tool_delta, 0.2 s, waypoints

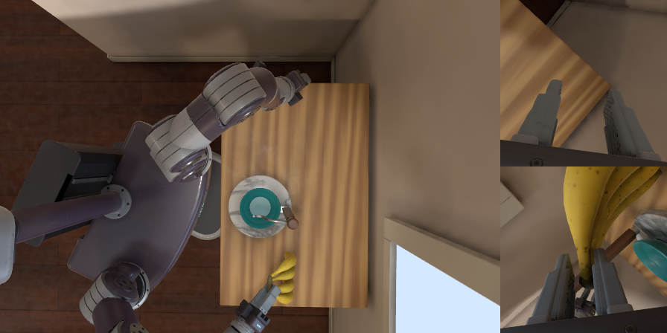R 31 1190 -367, 62 35 70, -55 83 6, 22. L 105 1166 230, 40 87 28, 72 -49 49, 44. Base. Camera 2172, -3 100 -1, 100 3 0

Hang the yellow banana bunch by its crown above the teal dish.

R498500502499500499500 L500500499500499501500 B500500500
